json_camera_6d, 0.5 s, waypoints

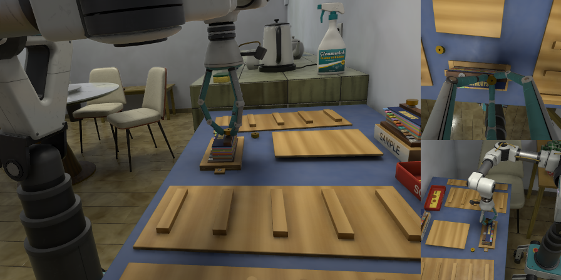R 42 -24 706, 8 94 32, -56 32 -77, 17, tips 0 -14 198, 16 5 199, -11 10 198. Camera 1084, -8 -94 -32
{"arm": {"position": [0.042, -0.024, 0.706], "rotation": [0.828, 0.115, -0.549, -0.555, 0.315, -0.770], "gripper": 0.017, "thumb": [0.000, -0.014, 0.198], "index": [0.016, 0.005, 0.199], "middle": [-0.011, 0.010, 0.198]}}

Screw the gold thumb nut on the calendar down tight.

{"arm": {"position": [0.042, -0.021, 0.705], "rotation": [0.490, 0.243, -0.837, -0.868, 0.223, -0.444], "gripper": 0.001, "thumb": [0.000, 0.000, 0.193], "index": [-0.009, 0.000, 0.190], "middle": [0.002, -0.005, 0.191]}}
